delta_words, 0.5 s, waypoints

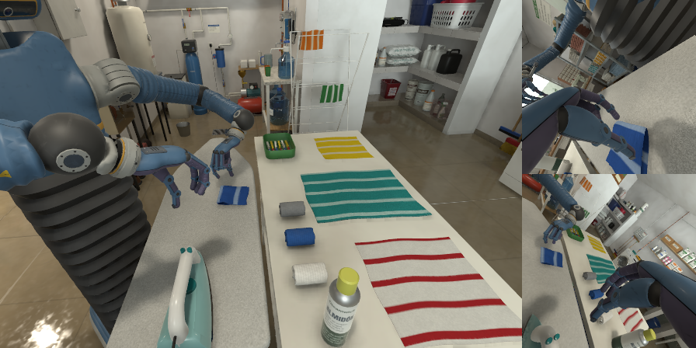R -176 333 429, 18 97 17, 69 -24 68, 37, tips 15 16 144, 23 67 142, 6 68 142, -10 68 138. L -166 556 838, -4 94 -34, 64 29 71, 36, tips 18 2 146, 25 -63 143, 4 -37 81, -10 -34 73. Camera 1514, -2 55 83, 100 3 0

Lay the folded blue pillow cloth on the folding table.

R right 0t500499500i500499500m500499500r500499500 L left 22 down 8 near 21 tipaway 13 cw 23 tipright 15 open 1t500502500i499506499m500499505r500500505
